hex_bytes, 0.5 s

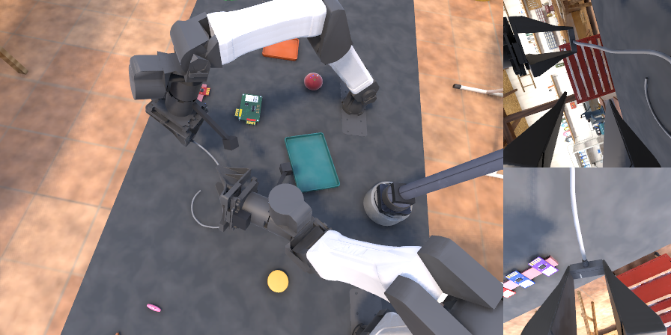R -105 601 351, -30 95 3, -47 -12 -87, 34. L -28 597 251, -87 20 45, -4 88 -47, 45. Camera 697, 6 91 42, 100 -6 0

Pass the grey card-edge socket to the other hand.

7FC7C972C77483D831AD4927693963A8378656E665
